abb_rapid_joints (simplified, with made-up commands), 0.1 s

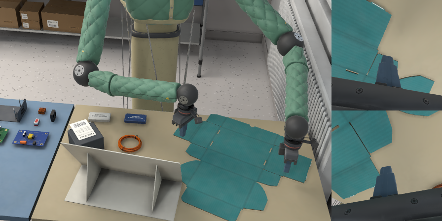R joints 43 15 -61 93 43 -103 16, 718 64 917, 0 -3 -100, 70 -71 2, 0. L joints 54 40 -57 64 59 -81 -90, 943 455 915, 7 2 -100, 95 -31 6, 0. Torso joints 886. Base. Camera 2065 -176 2147, -77 9 -63, 9 100 4
T_ROB_R: MoveAbsJ [42.6,15.1,-60.6,93.1,43.4,-102.7,15.9], v10, fine, tool0;
T_ROB_R: g_MoveTo 0.0;
T_ROB_L: MoveAbsJ [53.6,39.7,-56.5,64.0,59.2,-81.0,-90.5], v10, fine, tool0;
T_ROB_L: g_MoveTo 0.0;
Set_torso [886.4];
Set_base [0.0,0.0,0.0];

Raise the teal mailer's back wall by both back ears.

T_ROB_R: MoveAbsJ [43.1,12.9,-61.2,89.9,43.0,-103.2,16.6], v200, fine, tool0;
T_ROB_L: MoveAbsJ [55.4,36.9,-57.2,58.0,58.8,-82.3,-91.9], v300, fine, tool0;
T_ROB_L: g_MoveTo 0.8;
Set_base [-0.1,0.0,0.0];
